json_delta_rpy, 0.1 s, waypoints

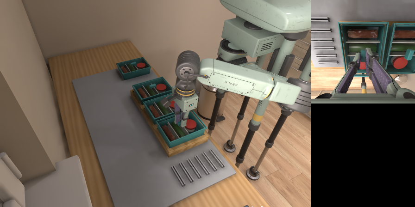R 567 160 103, -2 -3 -100, 0 -100 3, 11. Base. Camera 897 640 715, -31 -67 -67, -90 43 0

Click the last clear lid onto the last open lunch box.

{"arm": {"position": {"x": -0.9, "y": -1.8, "z": -2.0}, "rotation": {"roll": 0.0, "pitch": 0.0, "yaw": 0.5}, "grip": 0.06}, "base": {"forward": 0.3, "left": 0.4, "turn_left": 0.0}}
